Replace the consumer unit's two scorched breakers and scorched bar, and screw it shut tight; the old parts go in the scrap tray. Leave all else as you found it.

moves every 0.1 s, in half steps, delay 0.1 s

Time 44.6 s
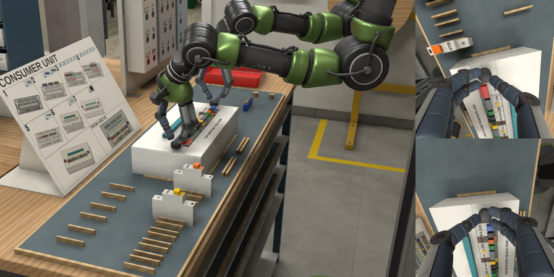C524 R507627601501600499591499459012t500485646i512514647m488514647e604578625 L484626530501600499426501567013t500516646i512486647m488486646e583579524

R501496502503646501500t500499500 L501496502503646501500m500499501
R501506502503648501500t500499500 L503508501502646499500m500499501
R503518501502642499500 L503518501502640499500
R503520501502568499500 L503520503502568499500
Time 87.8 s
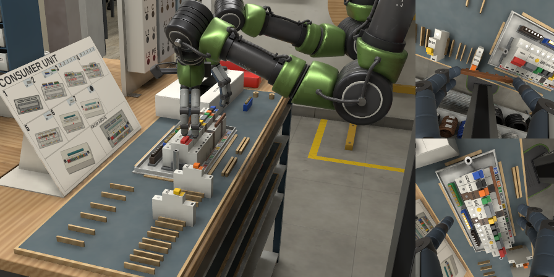C524 R498619574501600501588499452105t500438646i512560647m488561646e598580580 L492612514500600500499500600089t500555646i512454646m488445647e572579475

R486508460 L459496345498478500500
R494502483499494502500 L458496343498478500500
R501500496 L456496344498476500500
L456496344498476500500
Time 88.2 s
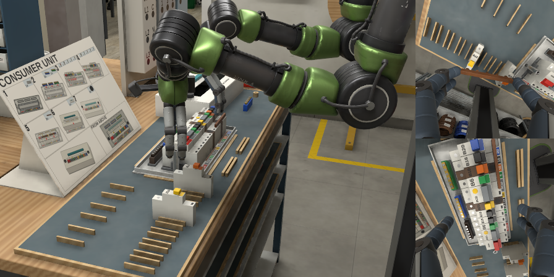C524 R495621567501600500591500458105t500438646i512560647m488561646e594580580 L484611487500600500485500599089t500555646i512454646m488445647e571579471

L456498344498476500500
L457498346498476500500
L459496354498478500500
L465496369498480500500
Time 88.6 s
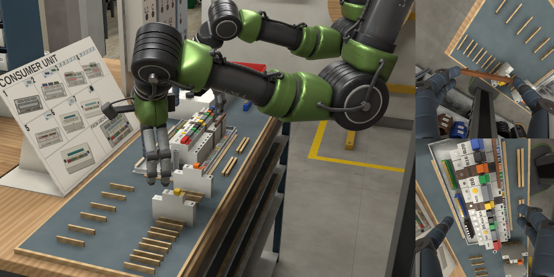C524 R495621567500600500591500459105t500438646i512560647m488561646e594580580 L476611460500600500471500596089t500555646i512454646m488445647e564577465

L473496400498486500500
L483496434498490500500
L492496467
hold
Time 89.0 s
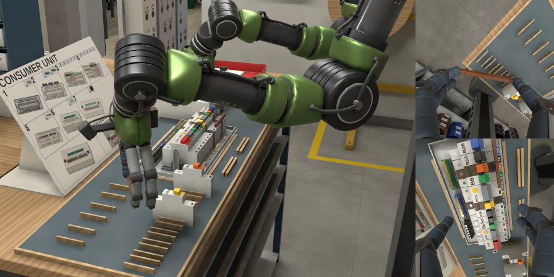C524 R495621566500600500591500459105t500438646i512560647m488561646e594580580 L471610443500600500463500593089t500555646i512454646m488445647e557574458

hold
hold
hold
hold
hold
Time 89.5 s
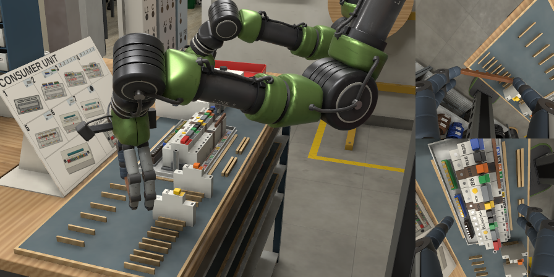C524 R495621567500600500591500459105t500438646i512560647m488561646e594580580 L471610442500600499462501593089t500555646i512454646m488445647e556573457

R503498503
hold
hold
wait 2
R502510501494500501500
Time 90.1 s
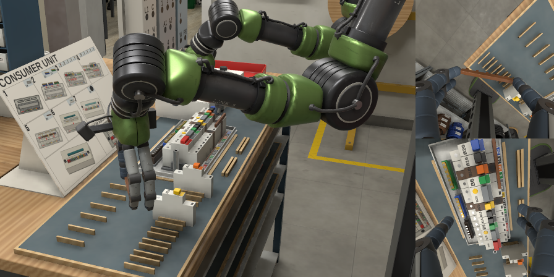C524 R495621567500600500591500459105t500438646i512560647m488561646e594580580 L471610442500600499462501593089t500555646i512454646m488445647e556573457

R502522501486502503500
R503546503473502507500
R503566503466502511500
R503578503471500509500
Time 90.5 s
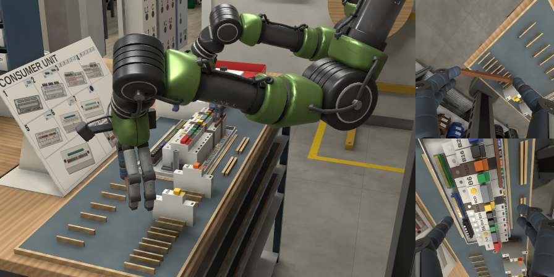C524 R495626567498599490591498458105t500438646i512560647m488561646e596580580 L471610442500600499462501593089t500555646i512454646m488445647e556573457

R503576503483500506500
R502560501
R502542501
R502520500
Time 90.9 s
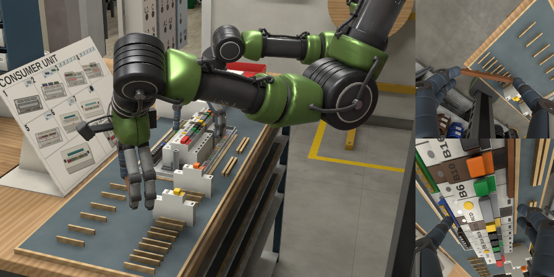C524 R495639567495598480591496459105t500438646i512560647m488561646e600580581 L471610442500600499462501593089t500555646i512454646m488445647e556573457

hold
hold
hold
Rt500513500i500481500
Ri500472500
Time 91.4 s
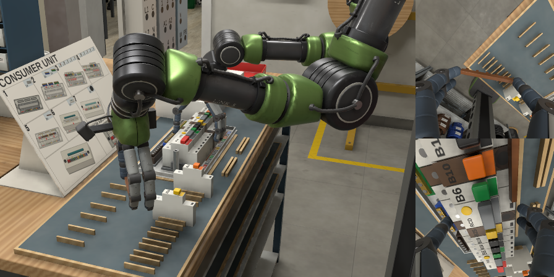C524 R495640567495598480591496458105t500439646i512560647m488561646e600580581 L471610442500600499462501593089t500555646i512454646m488445647e556573457

Ri500473500
Rt500506500i500473498
Rt500510500i500468496
Rt500514499
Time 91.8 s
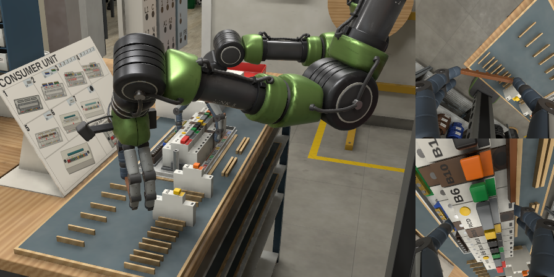C524 R496640567495598480591496458091t500446645i512547647m488561646e600580581 L471610442500600499462501593089t500555646i512454646m488445647e556573457

Rt500519499
Rt500524498
R499498502t500527498
Rt500530497
hold
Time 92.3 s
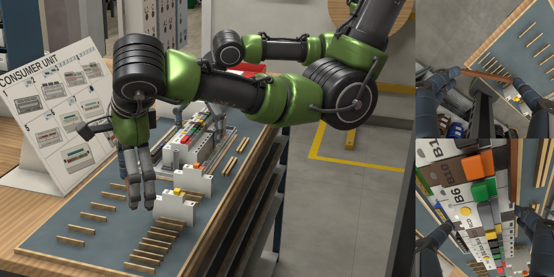C524 R495641567495598480591496458089t500448645i512548647m488561646e600580581 L471610442500600499462501593089t500555646i512454646m488445647e556573457

hold
hold
R504476499
R504454499
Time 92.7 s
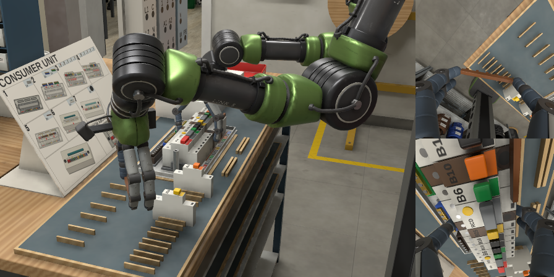C524 R495640567495598480591496458088t500450645i512550647m488561646e600580581 L471610442500600499462501593089t500555646i512454646m488445647e556573457

R504432499t500502501
R505426505t500501502
R513410526500502500500
R524398556500508500500t500511503
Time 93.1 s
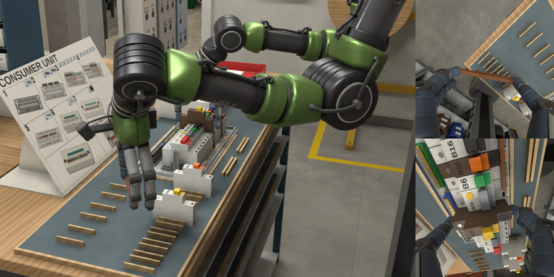C524 R496629567494598480591497458093t500442645i512543648m488561646e601580581 L471610442500600499462501593089t500555646i512454646m488445647e556573457

R547420597500520500500t500521502
R564456632500532500500t500523502i500476496 L502498501
R578486654500538498500
R580496661500542498500
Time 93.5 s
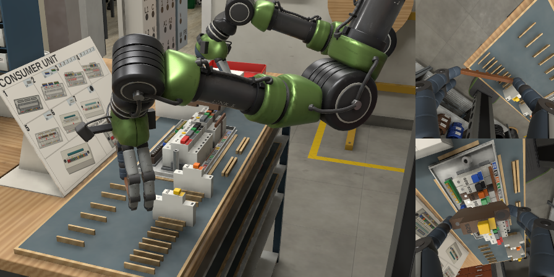C524 R503617584492598480585497447092t500442646i512543648m488561646e606580580 L471610442500600499462501593089t500555646i512454646m488445647e556573457

R580500661500542500500
R580500659502544500500
R580500659502544500500
R580500661501544498500
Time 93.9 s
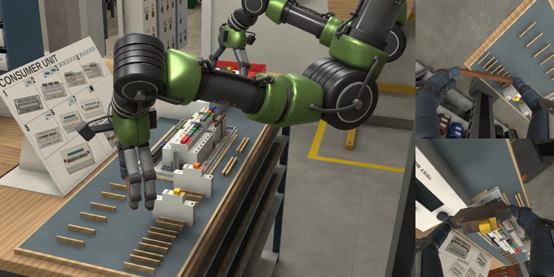C524 R517617612487598482569496427092t500443646i512544648m488561646e613579574 L471610442500600499462501593089t500555646i512454646m488445647e556573457

R579502664501542498500
R575502667501542498500
R565504669504544499500
R554504672504544499500
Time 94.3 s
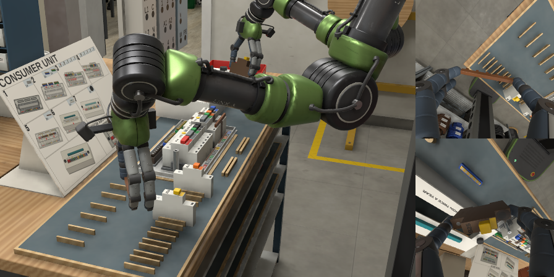C524 R530617641483597485548495412092t500443646i512544648m488561646e606579571 L471610442500600499462501593089t500555646i512454646m488445647e556573457

R540508675501544498500
R526508677501542498500
R510510679501544498500
R498510680502544500500
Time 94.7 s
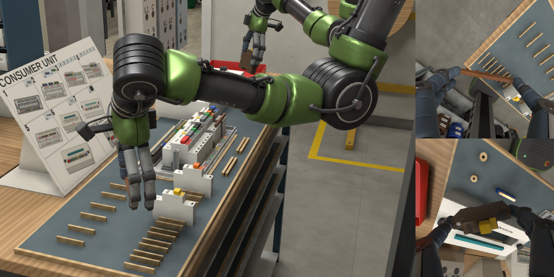C524 R536618671481598490524495403092t500443646i512544648m488561646e595580584 L471610442500600499462501593089t500555646i512454646m488445647e556573457

R490510680502544500500
R487512679502542500500
R487518677503542497500
R487530668503542497500
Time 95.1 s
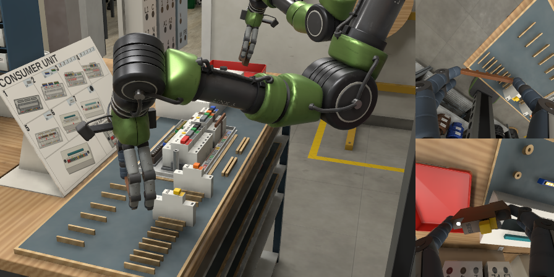C524 R534621702479598495498494400092t500443646i512544648m488561646e584576607 L471610442500600499462501593089t500555646i512454646m488445647e556573457

R491562636504532499500
R492596599502520500500
R497606554502510500500
R500590523
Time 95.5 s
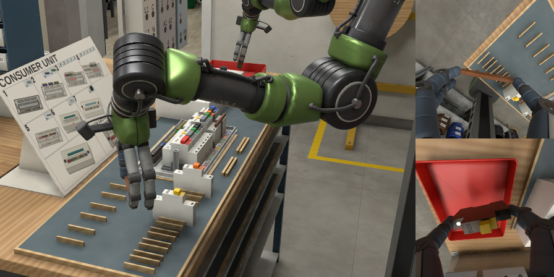C524 R532634726480598498480494402092t500443646i512544648m488561646e576564629 L471610442500600499462501593089t500555646i512454646m488445647e556573457

R501564504
R501542496
R499520496502500501500
hold
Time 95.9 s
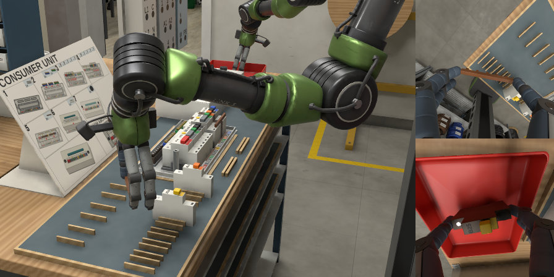C524 R532644728480598500479495402092t500444646i512544648m488561646e573558637 L471610442500600499462501593089t500555646i512454646m488445647e556573457

hold
hold
Rt500517501i500477497
R501502496t500507501i500490500
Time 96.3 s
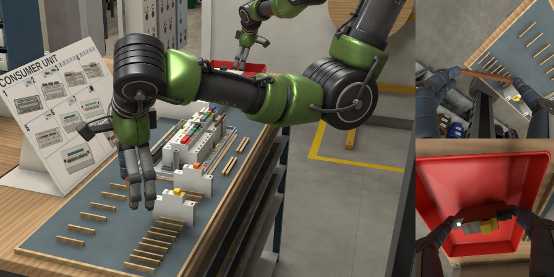C524 R532645728479598501479496402092t500444646i512544648m488561646e572558637 L471610442500600499462501593089t500555646i512454646m488445647e556573457

R501492496t500499500i500500501
R501474496t500498500i500501500m500502500
R501436496t500497500i500502500m500504500
R501398489500498500500t500497500i500502500m500503500
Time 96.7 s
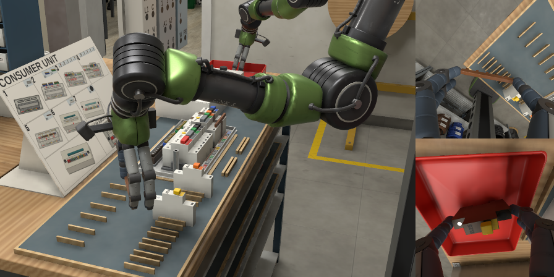C524 R532643727479598500479496402095t500442646i512547648m488562646e573559635 L471610442500600499462501593089t500555646i512454646m488445647e556573457

R498384451502492500500m500499500
R492392405501482498500t500499500i500511499m500496500
R487424361501470496500i500511499
R485456335503460495500t500499499i500510499
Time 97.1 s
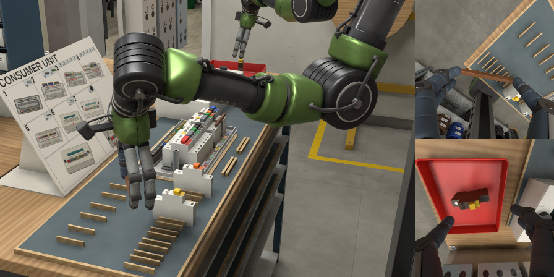C524 R531624718480598500485497401100t500440646i512552648m488562646e576567625 L471610442500600499462501593089t500555646i512454646m488445647e556573457

R483484321502452493500i500505499
R484496316502450493500
R484498316502448493500
R485500318502450493500
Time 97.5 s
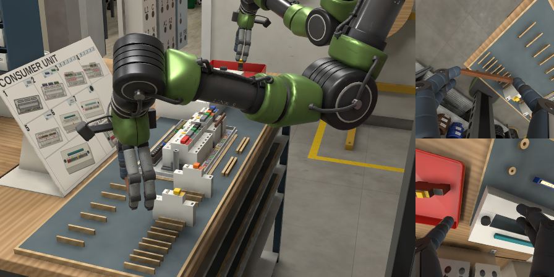C524 R528620688485599498512500401104t500439645i512559647m488560646e584577602 L471610442500600499462501593089t500555646i512454646m488445647e556573457

R485500318502448493500
R482500317502448493500
R482500317503448495500
R484500316503450495500
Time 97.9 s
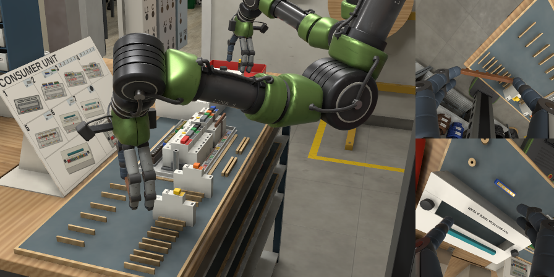C524 R525620656490599497542502409104t500439645i512559647m488560646e595580582 L471610442500600499462501593089t500555646i512454646m488445647e556573457

R485500318502450493500
R485500318502450493500
R485500318502450493500
R485500318500450494500
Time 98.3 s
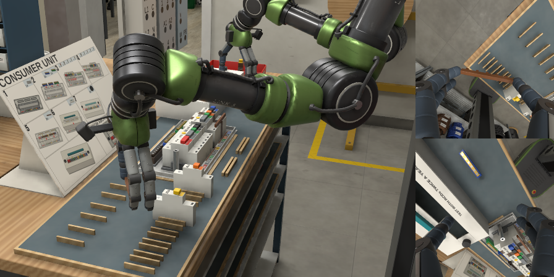C524 R522620624495600498567502426104t500439645i512559647m488560646e610579572 L471610442500600499462501593089t500555646i512454646m488445647e556573457

R483500319500448494500
R479502320500450494500
R473502321501460496500
R467504321500474498500
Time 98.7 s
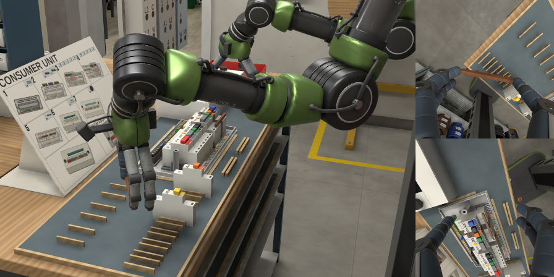C524 R519620593500600500586500449104t500439645i512559647m488560646e619578578 L471610442500600499462501593089t500555646i512454646m488445647e556573457

R457504323498486499500
R451506323
R447506324498496500500
R447506324
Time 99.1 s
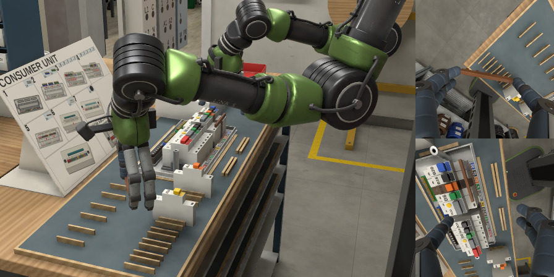C524 R511620562501600500590499457104t500439645i512559647m488560646e609579584 L471610442500600499462501593089t500555646i512454646m488445647e556573457

R447504324
R447504324
R448504326498498499500
R448504326
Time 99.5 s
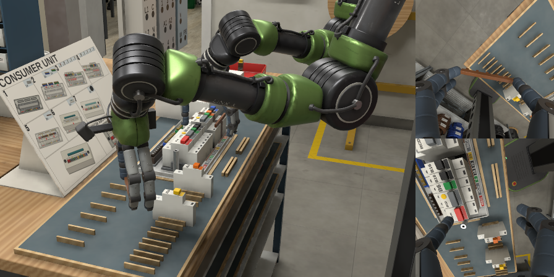C524 R501622531500600500590500457104t500439645i512559647m488560646e589580575 L471610442500600499462501593089t500555646i512454646m488445647e556573457

R446502328
R447502330
R451502339
R454502353
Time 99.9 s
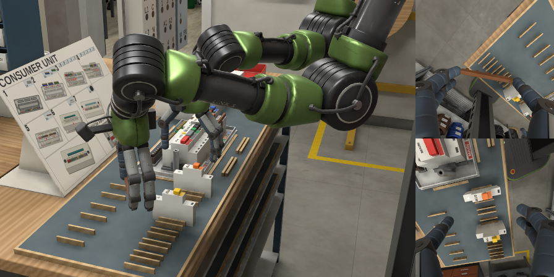C524 R491623501501600500591499458104t500439645i512559647m488560646e571573556 L471610442500600499462501593089t500555646i512454646m488445647e556573457

R465500387
R478498423498498500500
R490498459
hold
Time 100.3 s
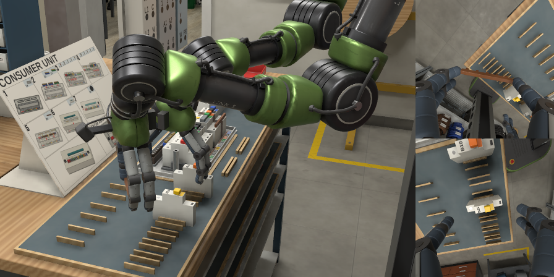C524 R485623481501600500591499458104t500439645i512559647m488560646e559562539 L471611441500600499462501593089t500555646i512454646m488445647e556574457

hold
hold
hold
R500508502
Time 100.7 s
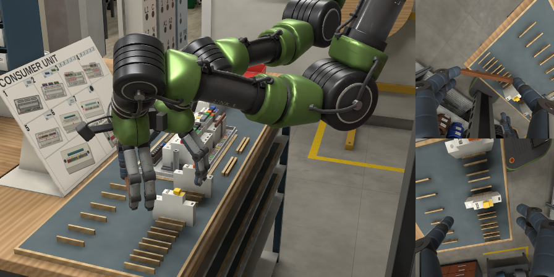C524 R485623480501600500591499459104t500439645i512559647m488560646e558561537 L471610442500600499462501593089t500555646i512454646m488445647e556574457

R500520502
R501540504
R501556506499500502500
R501568506
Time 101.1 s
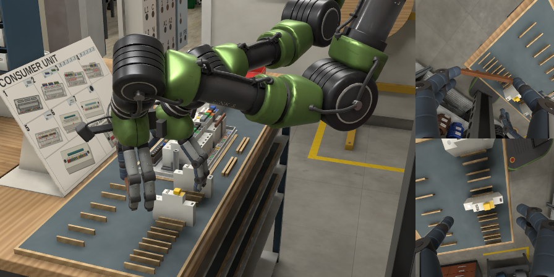C524 R485628480501600500591499459104t500439645i512559647m488560646e558560537 L471610441500600499462501593089t500555646i512454646m488445647e556574457

R501568504
R500556502
R502542501
R502528501
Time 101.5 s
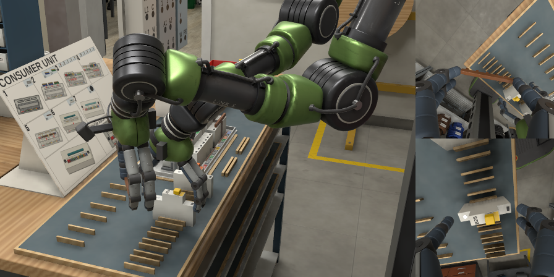C524 R484639480501600499591499459104t500439645i512559647m488560646e556558535 L471610442500600499462501593089t500555646i512454646m488445647e556574457

R503520503
hold
hold
hold
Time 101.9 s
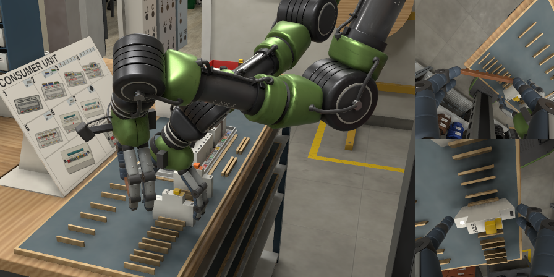C524 R484643481500600499591499459104t500439645i512559647m488560646e555557534 L471610442500600499462501593089t500555646i512454646m488445647e556574457

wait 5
Rt500507500i500482500
Ri500472500
hold
Rt500504500i500474497
Rt500508500i500468494
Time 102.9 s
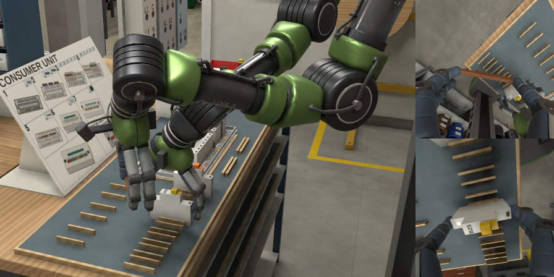C524 R484643481500600499591499459093t500442645i512544647m488560646e555557534 L471610442500600499462501593089t500555646i512454646m488445647e556574457

Rt500514501i500468494
Rt500521502i500469493
Rt500529501i500469492
Rt500536501
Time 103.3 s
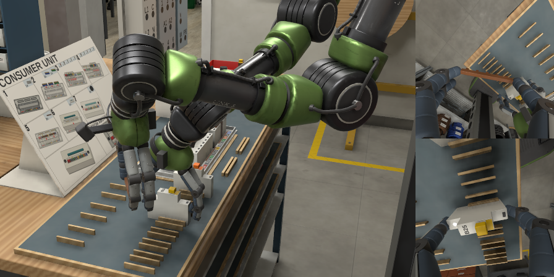C524 R484643481500600499591499459094t500438644i512539647m488560646e555557534 L471610442500600499462501593089t500555646i512454646m488445647e556574457

Rt500542499
hold
hold
hold
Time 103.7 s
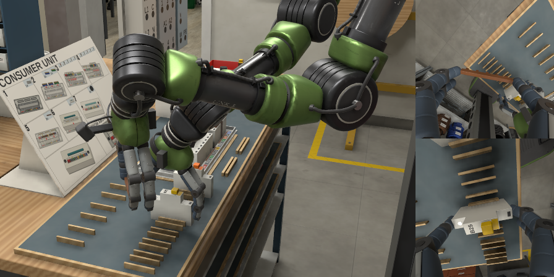C524 R484643481500600499591499459089t500447646i512547647m488560646e555557534 L471610442500600499462501593089t500555646i512454646m488445647e556574457

R502488501
R502472501
R502440501
R503410505
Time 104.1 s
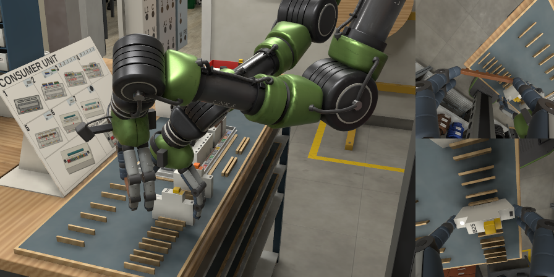C524 R484641481500600499591499459088t500449646i512549647m488560646e556558535 L471611442500600499462501593089t500555646i512454646m488445647e556574457

R504382517
R507372537
R512400580
R518442621
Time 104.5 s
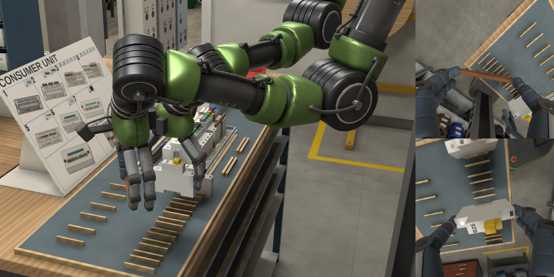C524 R485623483500600499591500459088t500450647i512549647m488560646e560563540 L471610442500600499462501593089t500555646i512454646m488445647e556574457

R521478649
R522492660
R522498661
R522498660
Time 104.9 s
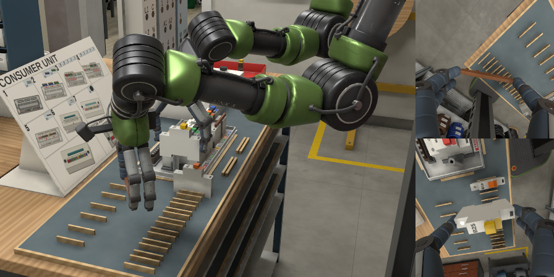C524 R488616505500600498591499459088t500450647i512549647m488560646e568572555 L471610442500600499462501593089t500555646i512454646m488445647e556574457

R521498658502502500500
R521498658
R521500658
R523500657
